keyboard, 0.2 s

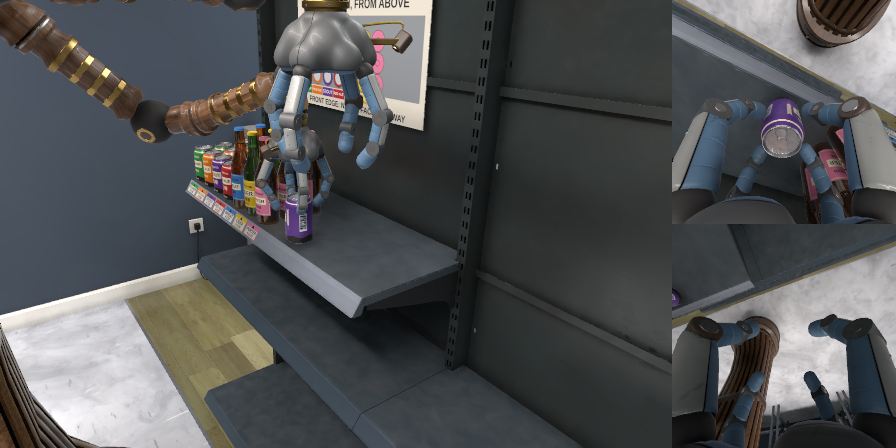R -13 170 686, 0 100 0, -48 0 -88, 100, tips 0 -60 179, 59 0 179, 0 60 179, -60 0 179. L -90 400 1110, 0 100 0, -96 0 -28, 77, tips 0 49 179, 48 0 179, 0 -48 179, -47 0 178. Base. Camera 502, 0 38 92, 100 -1 0

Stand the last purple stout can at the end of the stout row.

R> x1 L> d3 w3 x9 thumb 0 -5 -1 index -6 0 -1 middle 0 6 -1 ring 6 0 -1
